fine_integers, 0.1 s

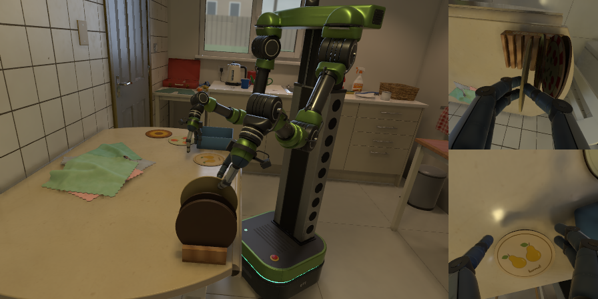R 485 -227 837, -1 -1 -100, -75 -66 1, 100, tips 0 -59 146, 12 58 146, -12 59 146. L 701 398 977, 28 -34 -90, 60 79 -12, 0, tips 0 7 145, 12 -8 147, -12 -8 146. Base. Camera 1073 967 1342, -51 -78 -36, -85 52 6
48491,-22668,83691,28529,-12932,-77,10027,0,-5903,14588,1151,5817,14639,-1151,5851,14645,70141,39800,97701,8384,26092,-3468,0,0,658,14474,1152,-811,14689,-1151,-833,14607,0,0,0

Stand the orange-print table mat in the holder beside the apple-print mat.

48501,-22687,83679,28537,-12936,-78,10005,0,-5896,14593,1152,5851,14634,-1152,5830,14651,70119,39808,97593,8408,26098,-3360,17,0,-2055,12864,1152,1881,13189,-1151,1754,13019,-12,-2,0
